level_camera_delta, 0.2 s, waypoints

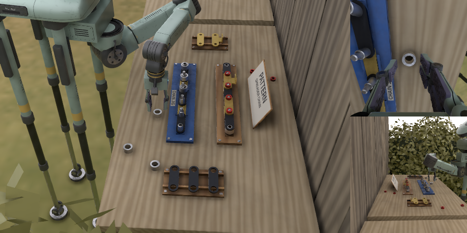R -73 1070 1215, 0 100 0, -100 0 6, 47. Base. Camera 1125, 0 68 73, 100 1 0

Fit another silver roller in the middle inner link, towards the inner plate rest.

R500503499499500500500 B500500500
